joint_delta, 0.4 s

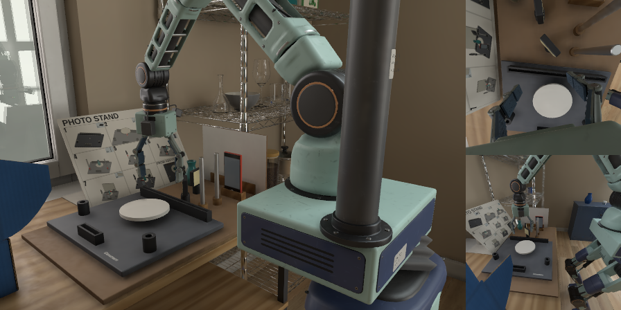R joints 1 40 -4 95 0 43 65, 567 -43 862, 3 -4 -100, -93 -36 -1, 109. Torso joints 338. Base. Camera -255 569 1189, 64 -72 -26, -75 -66 -1

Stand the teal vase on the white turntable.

R557549473385479538440472
